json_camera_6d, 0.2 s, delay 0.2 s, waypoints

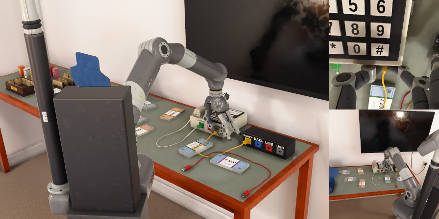R 246 94 1916, 6 92 39, 72 23 -65, 9, tips 0 -16 175, 30 105 172, 0 16 177, -30 94 176. Base. Camera 905, -5 -92 -40
{"arm": {"position": [0.246, 0.094, 1.916], "rotation": [0.692, -0.322, 0.646, 0.720, 0.231, -0.655], "gripper": 0.009, "thumb": [0.000, -0.016, 0.175], "index": [0.030, 0.105, 0.172], "middle": [0.000, 0.016, 0.177], "ring": [-0.030, 0.094, 0.176]}, "base": [0.000, 0.000, 0.000]}

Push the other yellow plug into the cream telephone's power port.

{"arm": {"position": [0.246, 0.094, 1.915], "rotation": [0.690, -0.334, 0.643, 0.721, 0.232, -0.653], "gripper": 0.017, "thumb": [0.000, -0.021, 0.175], "index": [0.030, 0.106, 0.172], "middle": [0.000, 0.021, 0.178], "ring": [-0.030, 0.094, 0.176]}, "base": [0.001, 0.000, 0.000]}
